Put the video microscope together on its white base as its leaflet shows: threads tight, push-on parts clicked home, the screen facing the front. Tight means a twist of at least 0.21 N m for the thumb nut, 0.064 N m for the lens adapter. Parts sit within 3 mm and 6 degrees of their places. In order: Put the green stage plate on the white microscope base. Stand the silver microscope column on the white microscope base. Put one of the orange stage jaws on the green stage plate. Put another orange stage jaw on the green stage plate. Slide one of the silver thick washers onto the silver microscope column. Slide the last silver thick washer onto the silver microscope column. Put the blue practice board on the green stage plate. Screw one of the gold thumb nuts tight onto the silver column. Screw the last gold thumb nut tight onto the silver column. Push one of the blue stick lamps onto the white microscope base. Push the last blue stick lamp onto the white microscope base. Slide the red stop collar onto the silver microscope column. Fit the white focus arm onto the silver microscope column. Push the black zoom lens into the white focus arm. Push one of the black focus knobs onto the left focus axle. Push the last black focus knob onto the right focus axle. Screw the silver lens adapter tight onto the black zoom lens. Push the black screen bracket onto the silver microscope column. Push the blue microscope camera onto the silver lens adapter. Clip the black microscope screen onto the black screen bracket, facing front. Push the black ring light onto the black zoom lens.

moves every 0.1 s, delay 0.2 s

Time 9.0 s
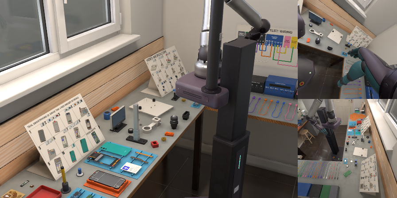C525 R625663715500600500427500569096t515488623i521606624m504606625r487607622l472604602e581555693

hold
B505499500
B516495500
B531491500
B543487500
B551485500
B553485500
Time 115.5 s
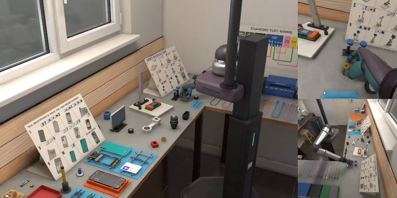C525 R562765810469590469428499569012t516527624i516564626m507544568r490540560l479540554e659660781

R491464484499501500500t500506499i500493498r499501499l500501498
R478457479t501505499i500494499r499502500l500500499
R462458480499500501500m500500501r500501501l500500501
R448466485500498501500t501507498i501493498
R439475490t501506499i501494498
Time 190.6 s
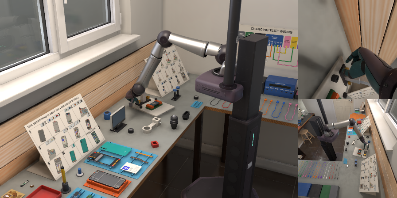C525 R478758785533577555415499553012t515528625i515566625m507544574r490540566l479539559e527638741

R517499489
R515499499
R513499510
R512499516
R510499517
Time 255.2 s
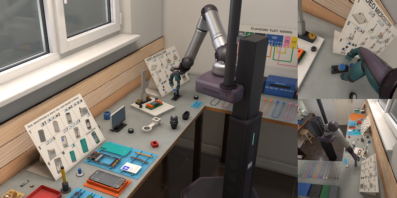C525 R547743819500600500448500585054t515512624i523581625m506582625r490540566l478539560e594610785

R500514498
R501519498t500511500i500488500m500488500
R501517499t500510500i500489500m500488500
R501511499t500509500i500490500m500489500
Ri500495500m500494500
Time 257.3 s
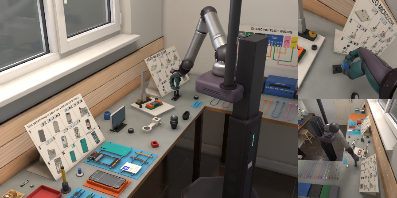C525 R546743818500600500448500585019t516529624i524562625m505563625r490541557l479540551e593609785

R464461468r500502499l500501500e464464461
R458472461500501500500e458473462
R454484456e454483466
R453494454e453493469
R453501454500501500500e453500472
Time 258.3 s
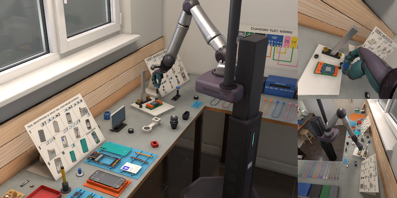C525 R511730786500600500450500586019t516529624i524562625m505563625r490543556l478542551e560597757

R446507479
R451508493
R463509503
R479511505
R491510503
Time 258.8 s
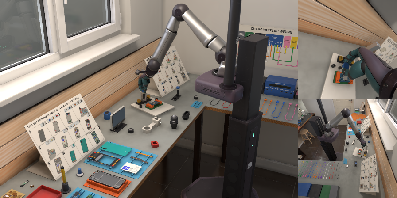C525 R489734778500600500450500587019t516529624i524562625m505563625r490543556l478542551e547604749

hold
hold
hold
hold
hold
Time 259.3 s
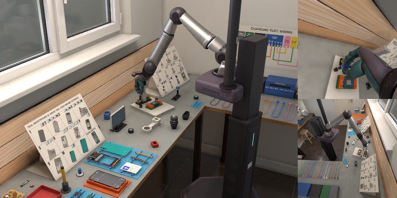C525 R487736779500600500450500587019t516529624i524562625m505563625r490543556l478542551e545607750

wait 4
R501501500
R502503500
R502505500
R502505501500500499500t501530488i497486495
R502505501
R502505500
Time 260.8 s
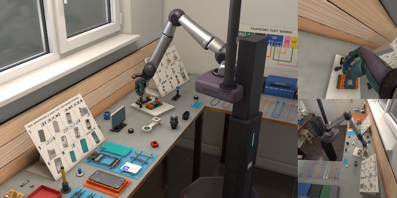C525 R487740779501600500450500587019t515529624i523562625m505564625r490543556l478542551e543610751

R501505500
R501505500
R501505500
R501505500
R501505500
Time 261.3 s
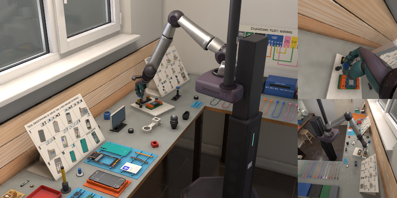C525 R487743779501600500450500587019t515529624i523562625m505564625r490543556l478542551e542612751

R502505500500500499500
R502506500
R502498500500500500500
hold
hold
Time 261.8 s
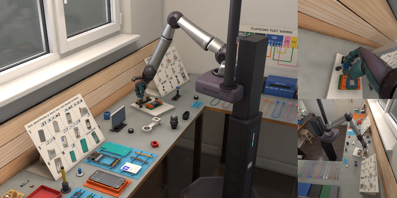C525 R487744779502600501450500587019t515529624i523562625m505564625r490543556l478542551e541613751

R501497500
hold
hold
R502499500t503533486i498483494m500481492
R502501500t503534485m500481491
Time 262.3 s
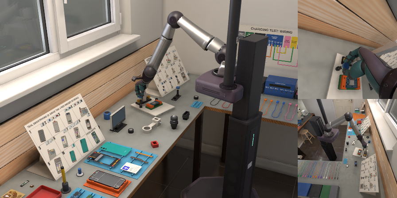C525 R487744779501600501450500587019t515529624i523562625m505564625r490543556l478542551e542613751

R502504500
R502506500
R502508499
R502508499
R502508499
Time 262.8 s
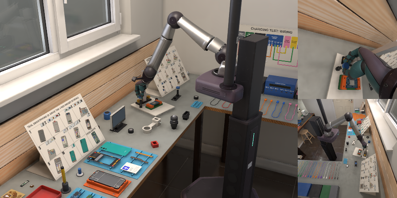C525 R487745779501600501450500587018t514529624i525561625m507564625r490543556l478542551e541614752

R502509499
R502511499
R502512499
R502512499
R503512499t505535485m499482492
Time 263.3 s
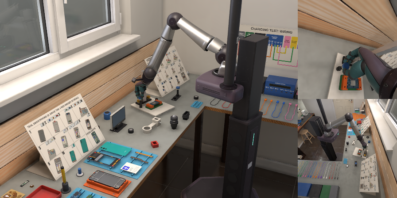C525 R487747779501600501450500587018t514528624i525560625m506563625r490543556l478542551e540615752

hold
R501500500500500500500
hold
hold
R502501500
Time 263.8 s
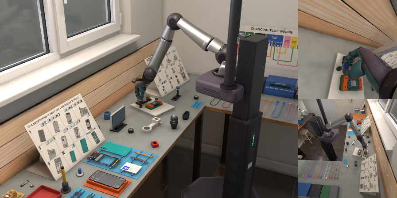C525 R487746779501600501450500587018t514528624i525560625m507563625r490543556l478542551e540615752

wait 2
R503501499499500499500t504530488i497487495m499484493
R503500499t501513496i498495498m499493497
Rt500499500i500501500m500501500
R502499499500500500500t500497500i500502500m500502500
Rt500496500i500504500m500504500
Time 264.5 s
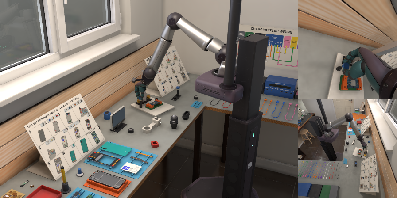C525 R487746779502600500450500587020t514528624i525561625m507564625r490543556l478542551e540615752

R502497499t500487500i501515500m500513500r500498504l501498502
R502492499t500486500i501521499m500518499l500499503
R505486499i499514500m500512500r500498507l500498506
R519479496t501496500i498505500m500504500l500499504
R536475494r500500504
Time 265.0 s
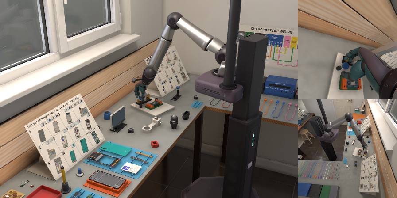C525 R487745779502600501450500587051t514514624i526580625m507581625r490541559l478540554e541613751

R552480502r500500502l501500502
R561489514r500500502
R564498526499499500500e536490534
R563503532r500500501l500500501e540496540
R561504537
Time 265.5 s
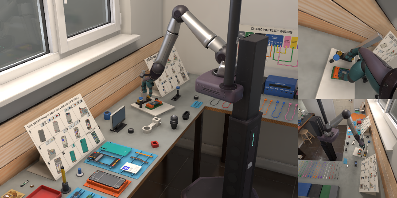C525 R505738781502600501450500587055t515512624i524582625m507582625r490540565l479539558e552603756

R558504540
R554503545
R551503549500499501500
R547503553
R545503555
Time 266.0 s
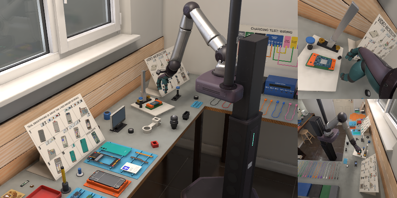C525 R529739798501600500449501586055t515512624i524582625m507582625r490540566l478539559e571603772

R543502556
R541501556500499500500
R538501551
R532502542
R521505527500500500500
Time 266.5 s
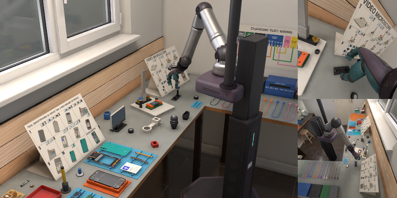C525 R547741821501600500448501585055t515512624i524582625m507582625r490540566l478539559e591607783

R511508514e515511509
R504507504
R501504501
hold
hold
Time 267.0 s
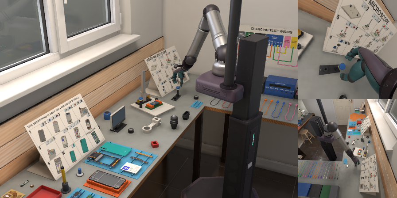C525 R554743831501600499448501585055t515512624i524582625m507582625r490540566l478539559e598611786

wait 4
R500499498
hold
hold
hold
R499507499t500506500i500494500m500494500
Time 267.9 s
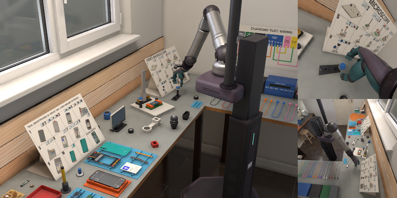C525 R554743831501600499448501585055t515512624i524582625m507582625r490540566l478539559e598611786

R499514499500500501500t500513500i500488500m500488500
R499518499i500488500m500488500
R500516499t500510500i500488500m500488500
R500510500t500509500i500488500m500488500
R500505499t500509500i500495500m500495500
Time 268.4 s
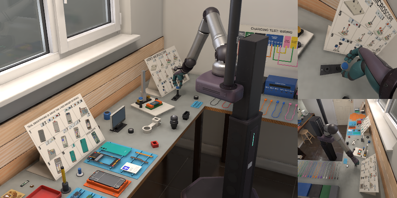C525 R553748831500600499448501585028t515524624i524568625m507568625r490540566l478539559e598615789

Rt500497500i500497500m500501500
Rt501510497i499496498m499494497r500500499
Rt502521493i498490497m499487495r500500497l500500497
Rt502527491i498489496m499486495l501500497
Rt501520494i498492497m499489496r500500497
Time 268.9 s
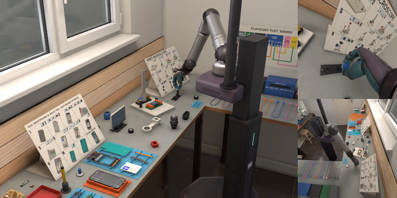C525 R553750831500600499448501585020t516527624i524561625m506563625r490540564l478539558e598617789

Rr500500497l501501498
Rl501501498
Rr500500497l500500498
Rl500500498
Rr500501497l500500498
R500496499
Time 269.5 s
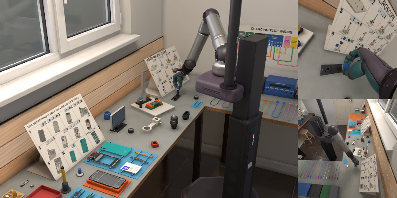C525 R553750831500600499448501585019t516528624i523561625m505563625r490540559l479540554e598617789

R500488499l500501498
R498475498t500520494r499501498
R494459494
R482455487
R467462477
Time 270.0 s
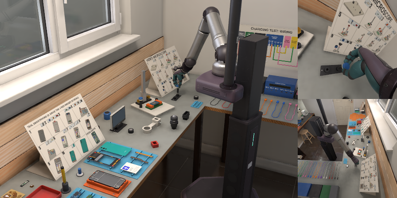C525 R552743830500600499448501585019t515528624i523561625m505563625r490542556l478541551e597610786

R453477468
R444489464500501500500
R442496463
R441499464500502500500
R445502466e443503467
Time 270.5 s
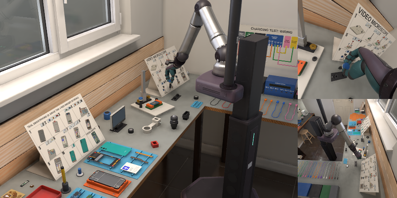C525 R533733818500600499449500586019t515528624i523561625m505563625r490542556l478541551e577600774

R451503470
R464506477
R478509485
R490508493
R497505497
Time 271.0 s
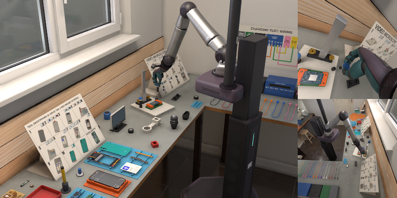C525 R515735806500600499450501586019t515528624i523561625m505563625r490542556l478541551e558602762

R500502499
hold
hold
Rt499520494r500501500l500501500
hold
hold
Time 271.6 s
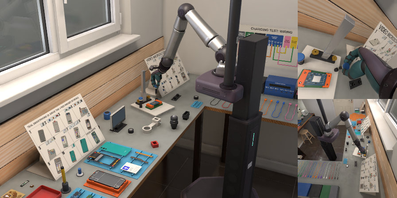C525 R513737806500600499450501586019t515528624i523561625m505563625r490542556l478541551e557604762

hold
hold
R502499501
hold
hold
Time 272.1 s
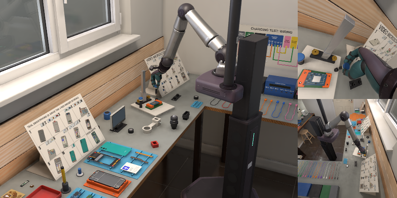C525 R514737806500600499450501586019t513528624i523561625m505564626r490543556l478542551e557604762

hold
R501500500
R501501500500501500500
R501503499500501499500
R501505499
R501506499t502520494i499493498m500488495
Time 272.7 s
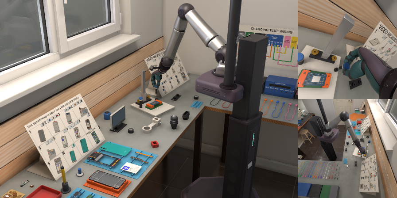C525 R514737806500600499450501587019t513528624i523561625m505564626r490543556l478542551e557604762

R501506500500500499500
R501505500
R501505500500500498500
R502505500
R501505499
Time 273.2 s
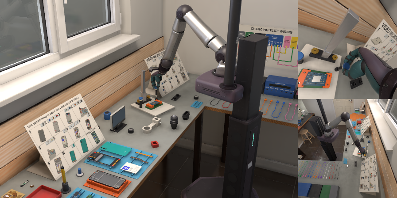C525 R514740806502600499450502587020t514528624i523561625m505564626r490543556l478542551e554606762

R501505499501500499500
R501505499
R501506500
R501506500
R501505500
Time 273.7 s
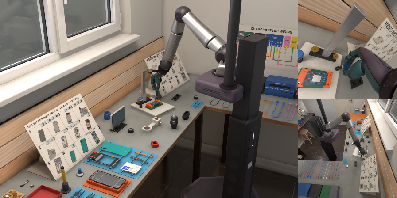C525 R514742806504600500450502587020t514528624i523561625m505564626r490543556l478542551e552608761

R501505500
R501505500
R502506500
R502506499t502523492i499491497m500486493
R501499500t502528489i499489496m500484492
